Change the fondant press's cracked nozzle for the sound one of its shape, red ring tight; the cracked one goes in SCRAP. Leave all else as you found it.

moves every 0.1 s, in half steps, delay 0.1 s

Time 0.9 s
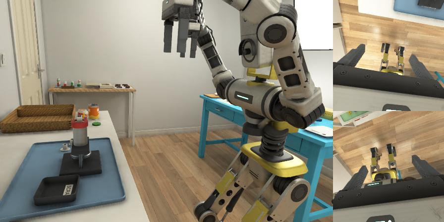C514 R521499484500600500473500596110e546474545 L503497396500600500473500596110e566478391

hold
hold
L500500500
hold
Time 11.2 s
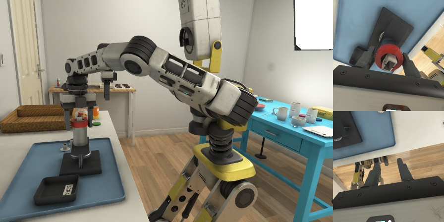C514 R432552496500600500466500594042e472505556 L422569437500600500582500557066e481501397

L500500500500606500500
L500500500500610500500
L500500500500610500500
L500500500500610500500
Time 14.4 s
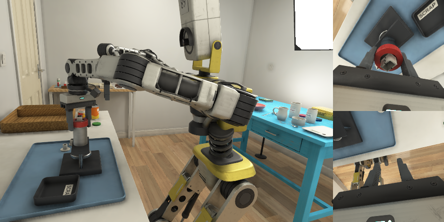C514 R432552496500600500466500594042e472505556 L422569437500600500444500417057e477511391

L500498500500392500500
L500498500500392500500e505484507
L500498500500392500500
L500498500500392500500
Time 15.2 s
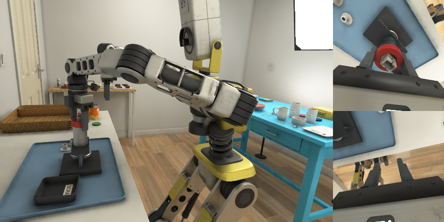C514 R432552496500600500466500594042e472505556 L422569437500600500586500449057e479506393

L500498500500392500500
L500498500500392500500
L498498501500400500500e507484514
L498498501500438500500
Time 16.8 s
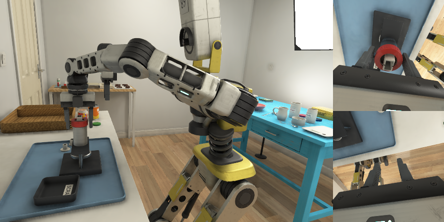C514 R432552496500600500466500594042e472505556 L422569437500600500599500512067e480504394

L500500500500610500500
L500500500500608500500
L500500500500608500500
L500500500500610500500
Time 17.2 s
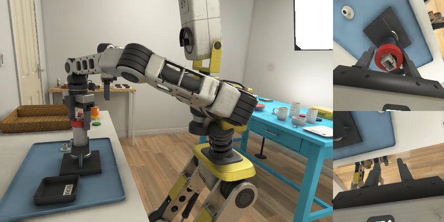C514 R432552496500600500466500594042e472505556 L422569437500600500582500443067e479506393

L500500500500610500500
L500500500500608500500
L500502500500608500500
L500500500501610502500
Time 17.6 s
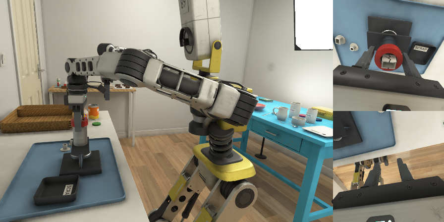C514 R432552496500600500466500594042e472505556 L422569437500600500514500401067e478509392

L500500500501610502500
L500500500500610500500
L500500500500608500500e498504501
L500500500500608500500
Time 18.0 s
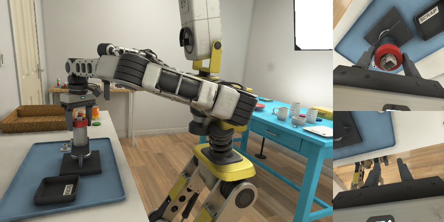C514 R432553496500600500466500594042e472505556 L422569437500600500429500430067e477512390

L500500500500610500500
L500500500500602500500
L500500500500564500500
hold
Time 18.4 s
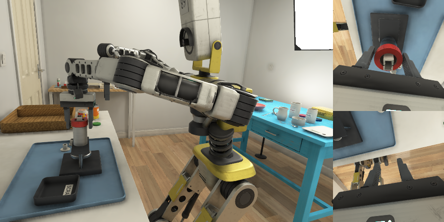C514 R432552496500600500466500594042e472505555 L422569437500600500400500492067e477513390

hold
L500500500500500500500
hold
L500500500500500500460
L500500500500500500460
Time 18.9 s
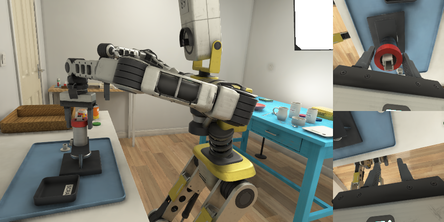C514 R432552496500600500466500594042e472505555 L422569437500600500400500502067e477514390

L500500500500500500460
L500500500500500500490
L500500500500492500490
L500500500500458500490
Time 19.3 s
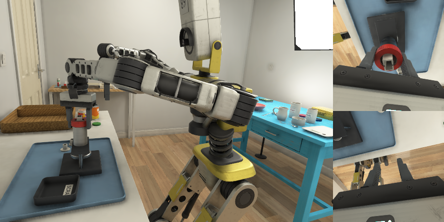C514 R432552496500600500466500594042e472505555 L422569437500600500400500501056e477513390

L500500500500420500500
L500500500500404500500
L500500500500402500500
L498500501500402500500
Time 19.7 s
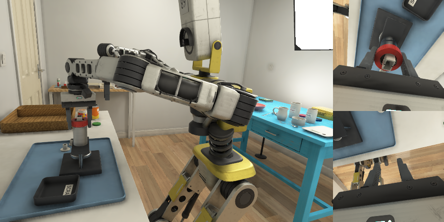C514 R432552496500600500466500594042e472505555 L422569437500600500416500446056e477512390

L498500501500400500500
L500500500500400500500
L500500500500400500500e504484505
L500500500500400500500
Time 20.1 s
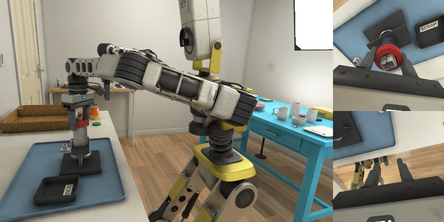C514 R432552496500600500466500594042e472505555 L422569437500600500484500401056e478510391

L500500500500402500500
L498500501500402500500
L500500500500400500500
L500500500500400500500
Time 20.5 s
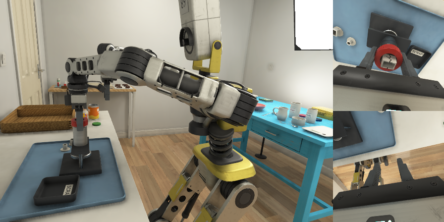C514 R432552496500600500466500594042e472505556 L422568437500600500548500412056e478508392

L500500500500400500500
L500500500500402500500
L500500500500402500500
L500500500500400500500
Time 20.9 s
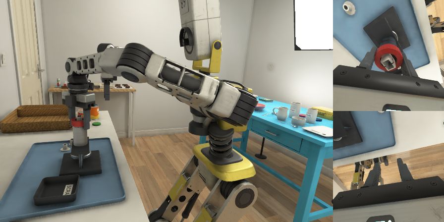C514 R432552496500600500466500594042e472505556 L422568437500600500597500477056e479505393

L500500500500400500500e506484511
L500500500500400500500
L500500500500408500500
L500498500500442500500
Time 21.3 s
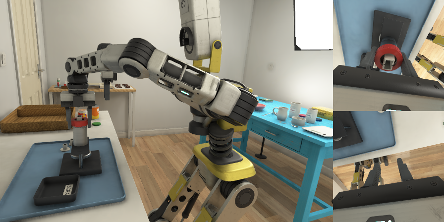C514 R432552496500600500466500594042e472505556 L422568437500600500591500541056e480503395

L500496500
hold
hold
hold
L500478500500502500500
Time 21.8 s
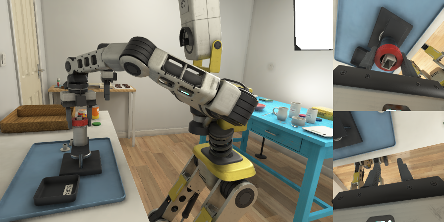C514 R432552496500600500466500594042e472505556 L422568437500600500583500556056e480502396

R499500496 L499456498500504500500
R497500478 L505436490500508500500
R493500454 L515432476500510500500
R489500425 L530452447500512500500
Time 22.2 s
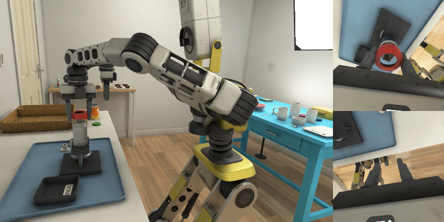C514 R431553494500600500466500594042e471504554 L423559437500600500585500553056e482499396

R486500403 L546480425502512499500
R484500393e454458410 L555496413502512499500
R484500391500498500500e458462404 L556498411500512500500
R482500392e460474402 L555498413499512498500
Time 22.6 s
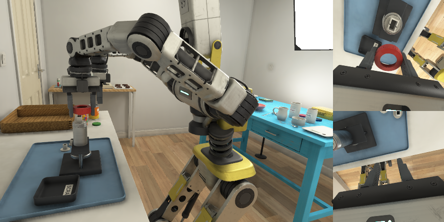C514 R428553475500600500466500594042e462496539 L432553422499600501589500545056e489489379

R482500392e463486400 L555498413499512498500
R484500391e472492400 L554500411499512498500e559486425
R484500398e477496402 L554498411499512498500
R486500416 L555498413497512499500
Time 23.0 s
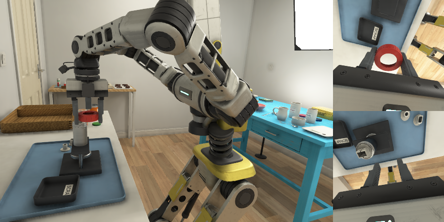C514 R424553448500600501465500594042e453491511 L445553400500600501593500536056e505485356

R489500438 L555498413498510501500
R495500468 L555498413500510500500
L555498413499512498500
L553498416499512498500
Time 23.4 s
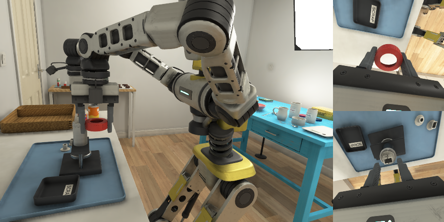C514 R422553437500600500465500594042e452492503 L457552381499600501596500528056e520488341

L550498419499510498500e567542443
R500498500 L542500432499508498500e554542454
L530500452500506500500
L515498476498504501500
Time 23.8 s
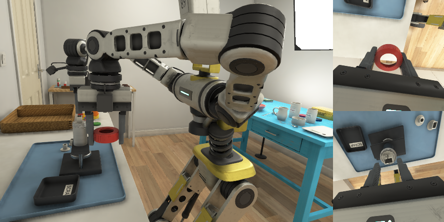C514 R422552437500600500465500594042e452492503 L468552365500600501598500520056e533496331

hold
hold
hold
R500520500
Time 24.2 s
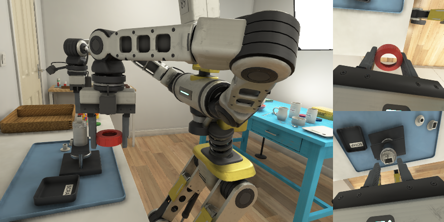C514 R422553437500600500465500594042e452492503 L469552363500600500598500519056e534496331

R500538500
R500542500
R500536500
R500520500
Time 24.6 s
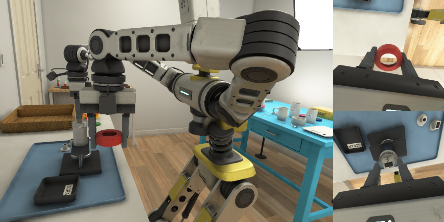C514 R422560437500600500465500594042e450496503 L469552363500600500598500519056e533496331

R500506500
hold
hold
R500500500500500500479
hold
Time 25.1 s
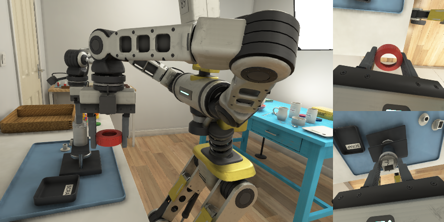C514 R422561437500600500465500594042e450496503 L469552363500600500598500519056e533496331

hold
hold
R500496500
R501482497500502500493e507488495
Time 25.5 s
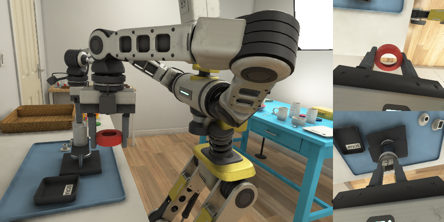C514 R423561437500600500465500594026e450496503 L469552363500600500598500519056e533496331

R501466489500508500504e511482488
R502470463500526500500e508486463
R504486437500542500500e506492439
R505514424500550500500e504504425
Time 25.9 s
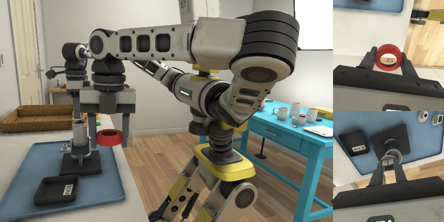C514 R423556432500600500478500598026e451493499 L469552363500600500598500519056e533496331

R505540422500554500500
R505560428500552500500
R504570433498548501500
R504576437499544503500
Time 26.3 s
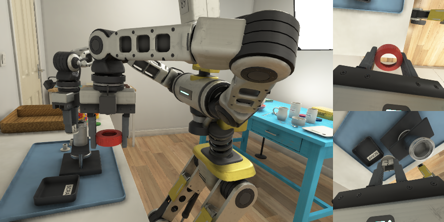C514 R424567414501600500522499598026e452499479 L469552363500600500598500519056e533496331

R504578439499540503500
R503578442498538501500
R503574448500536500500
R503560459500530500500e505560458
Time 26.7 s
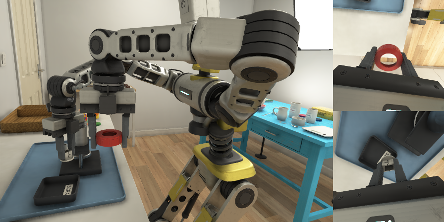C514 R425585401501600500550499587026e453511465 L469552363500600500598500519056e533496331

R502544470498522501500e500552475
R501524485e499530490
hold
R500498500501500502500
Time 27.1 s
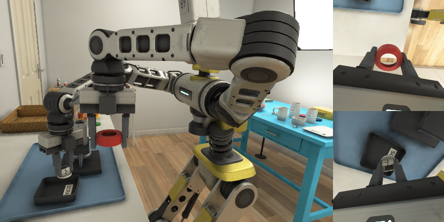C514 R425591397500600500558500582026e453519461 L469552363500600500598500519056e533496331

hold
R500500500500500500500
R500504500
R499516498
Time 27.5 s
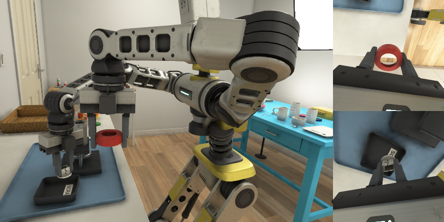C514 R425591397500600500558500581026e453518461 L469552363500600500598500519056e533496331

R499532496
R499546496
R497550499
R497540499e497534499
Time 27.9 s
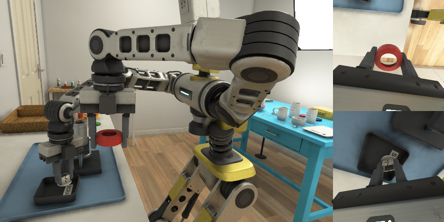C514 R425598396500600500558500581026e453523460 L469552363500600500598500519056e533496331

R500528500
R500514500
hold
hold
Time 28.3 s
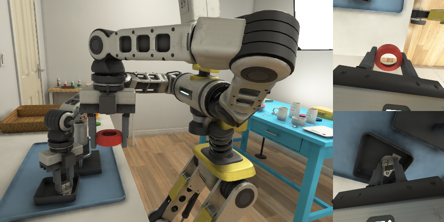C514 R425603396500600500558500581026e453528459 L469552363500600500598500519056e533496331

hold
R500500500500500500512
hold
hold
hold
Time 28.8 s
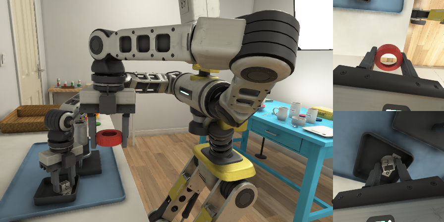C514 R425603396500600500558500581038e453528459 L469552363500600500598500519056e533496331

R500488500
R500466500
R497438510500502500500
R493418523500506500500
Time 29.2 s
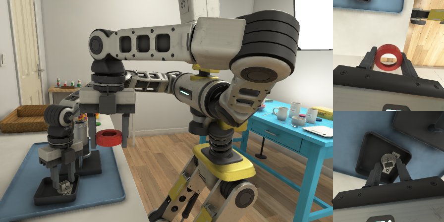C514 R425598396500600500558500581038e453526460 L469552363500600500598500519056e533496331

R487408541500510500500
R481408555499514498500
R479410562501516497500
R478412565502516499500
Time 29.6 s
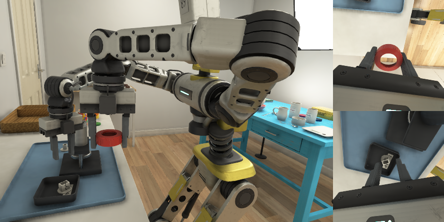C514 R421576408500600500566500575038e449510473 L469552363500600500598500519056e533496331

R477418569500518500500
R474426577500520500500
R471440586500522500500
R467456594502524499500e503470575
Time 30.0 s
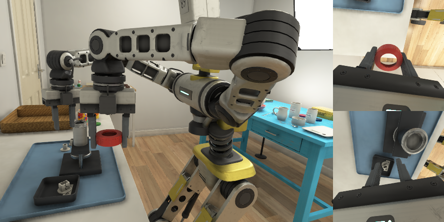C514 R415560425500600499577501564038e448500489 L469552363500600500598500519056e533496331

R465474601502526499500e503478575
R465490605501526497500e502492578
R466510603499526498500e502502578
R466530598500526500500e501510571
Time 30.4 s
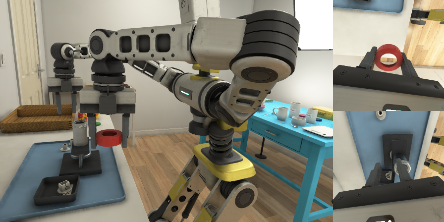C514 R408557447501600499588500548038e449498506 L469552363500600500598500519056e533496331

R469548593503524501500e501518565
R471562588502522499500e499528558
R472572579500520500500
R474580572500518500500e496548548
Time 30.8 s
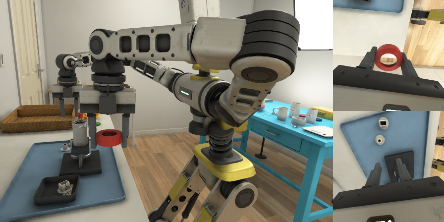C514 R401570466500600500595500532038e449503519 L469552363500600500598500519056e533496331

R477584567500516500500e495550542
R479586562500516500500e497548535
R483576555501514502500e495550529
R485560543501510502500e498544524
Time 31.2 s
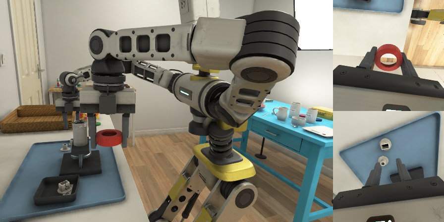C514 R397586479501600500598499522038e448512526 L469552363500600500598500519056e533496331

R491538529500506500500
R496516512
hold
hold
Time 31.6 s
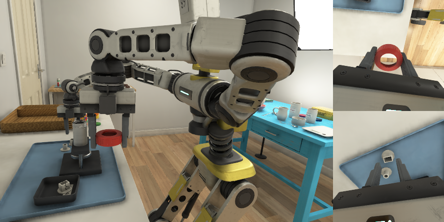C514 R395593484500600500598500518038e448518529 L469552363500600500598500519056e533496331

hold
hold
R500512500500500500504
R500528500
R498540501
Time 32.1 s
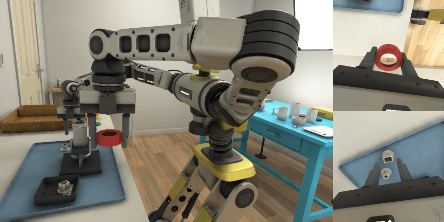C514 R395596484500600500598500518042e447519529 L469552363500600500598500519056e533496331

R498542501
R500536500
R500526500
R500512500
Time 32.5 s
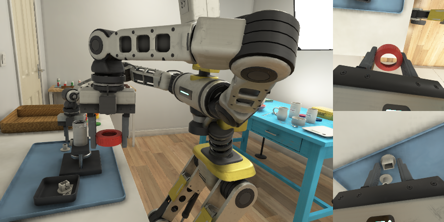C514 R395604484500600500598500518042e446523527 L469552363500600500598500519056e533496331

R500504500
hold
hold
R500500500500500500480
hold
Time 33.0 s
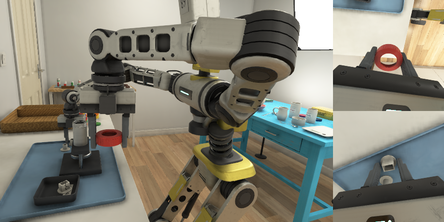C514 R395604484500600500598500518042e446523527 L469552363500600500598500519056e533496331

hold
R500500500500500500493
R500496500
R500476500
R501454497500502500504
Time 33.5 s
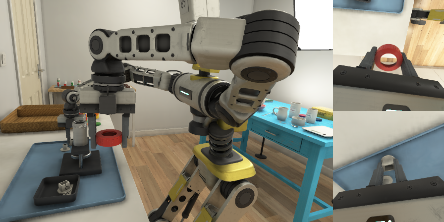C514 R395604484500600500598500518026e446523527 L469552363500600500598500519056e533496331

R509430484500514500500
R519416468500528500500
R531416449500542500500e506448485
R538424434500554500500
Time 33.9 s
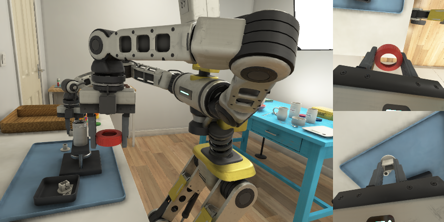C514 R397590480500600500600500507026e448517529 L469552363500600500598500519056e533496331

R541428429500560500500
R543430428500562500500
R543430428500562500500
R541432429500562500500
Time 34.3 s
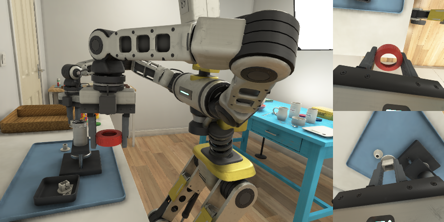C514 R406574466499600500594501465026e449506522 L469552363500600500598500519056e533496331

R542436431499562498500
R541442429499562498500e511454447
R541454429500562500500
R538466434500558500500
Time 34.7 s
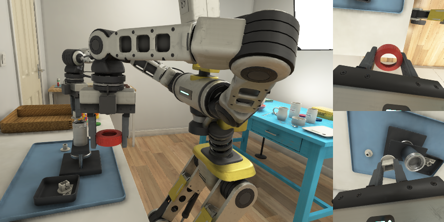C514 R415560450500600500568500426026e450496512 L469552363500600500598500519056e533496331

R532482446500548500500
R524494460498536501500
R512500479498520501500
R504500494
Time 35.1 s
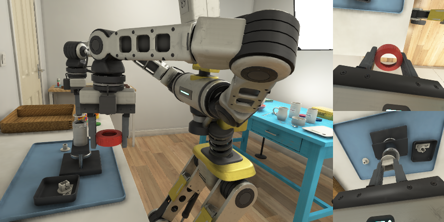C514 R422555438500600500537500407026e452491503 L469552363500600500598500519056e533496331

hold
R500500500
R500504500
R498514501
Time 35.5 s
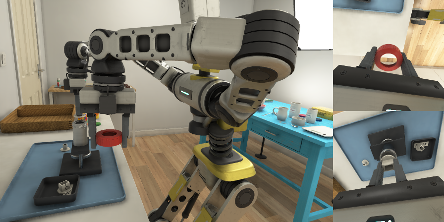C514 R423555437500600500534500406026e452491502 L469552363500600500598500519056e533496331

R498524501
R498526501
R500522500
R500516500
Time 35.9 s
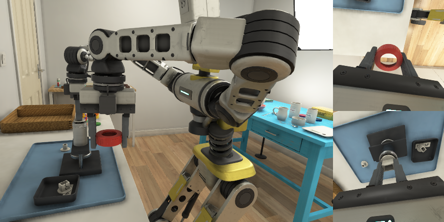C514 R422560437500600500534500406026e451493502 L469552363500600500598500519056e533496331

R500512500
hold
R500504500
hold
hold
R500500500
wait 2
